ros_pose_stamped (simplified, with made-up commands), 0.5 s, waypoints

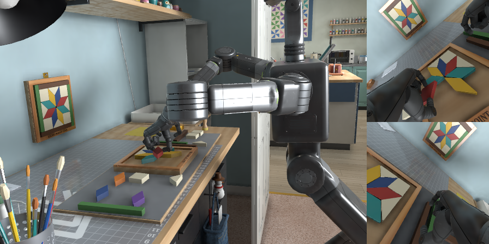R 514 -96 935, 1 1 -100, 100 -2 1, 35, tips 15 12 111, 16 81 112, 6 43 74, -10 40 65, -21 39 59. L 470 134 941, 0 -3 -100, -100 9 0, 18, tips 17 -24 107, 18 -69 107, 6 -44 63, -10 -41 57, -22 -40 52. Base. Camera 55 1191 1302, 28 -93 -22, -96 -28 -4
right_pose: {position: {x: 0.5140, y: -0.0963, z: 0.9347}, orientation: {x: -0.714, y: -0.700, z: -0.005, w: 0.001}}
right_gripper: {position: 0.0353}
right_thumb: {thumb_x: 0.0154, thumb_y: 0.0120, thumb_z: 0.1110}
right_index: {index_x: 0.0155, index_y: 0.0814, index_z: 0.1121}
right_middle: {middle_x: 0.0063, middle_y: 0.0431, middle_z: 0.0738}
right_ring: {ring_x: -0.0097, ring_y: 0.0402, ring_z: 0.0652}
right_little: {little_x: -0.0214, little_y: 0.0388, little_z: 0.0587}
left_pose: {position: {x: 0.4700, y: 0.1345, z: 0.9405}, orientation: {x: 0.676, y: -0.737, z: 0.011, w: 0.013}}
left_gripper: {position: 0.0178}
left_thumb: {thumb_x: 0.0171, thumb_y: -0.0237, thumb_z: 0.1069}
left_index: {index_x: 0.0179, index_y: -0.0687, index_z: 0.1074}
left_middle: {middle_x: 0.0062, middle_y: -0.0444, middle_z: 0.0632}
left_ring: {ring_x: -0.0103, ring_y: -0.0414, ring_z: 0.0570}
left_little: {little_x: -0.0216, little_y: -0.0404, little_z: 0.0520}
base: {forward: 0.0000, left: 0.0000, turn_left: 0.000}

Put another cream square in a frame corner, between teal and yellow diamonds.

right_pose: {position: {x: 0.4664, y: -0.2515, z: 0.9345}, orientation: {x: -0.714, y: -0.701, z: -0.002, w: 0.001}}
right_gripper: {position: 0.0350}
right_thumb: {thumb_x: 0.0152, thumb_y: 0.0117, thumb_z: 0.1115}
right_index: {index_x: 0.0156, index_y: 0.0816, index_z: 0.1121}
right_middle: {middle_x: 0.0063, middle_y: 0.0431, middle_z: 0.0739}
right_ring: {ring_x: -0.0097, ring_y: 0.0402, ring_z: 0.0659}
right_little: {little_x: -0.0213, little_y: 0.0389, little_z: 0.0594}
left_pose: {position: {x: 0.4759, y: 0.1116, z: 0.9330}, orientation: {x: 0.704, y: -0.710, z: 0.012, w: 0.013}}
left_gripper: {position: 0.0028}
left_thumb: {thumb_x: 0.0179, thumb_y: -0.0344, thumb_z: 0.1032}
left_index: {index_x: 0.0192, index_y: -0.0588, index_z: 0.1034}
left_middle: {middle_x: 0.0062, middle_y: -0.0443, middle_z: 0.0631}
left_ring: {ring_x: -0.0102, ring_y: -0.0423, ring_z: 0.0561}
left_little: {little_x: -0.0211, little_y: -0.0404, little_z: 0.0520}
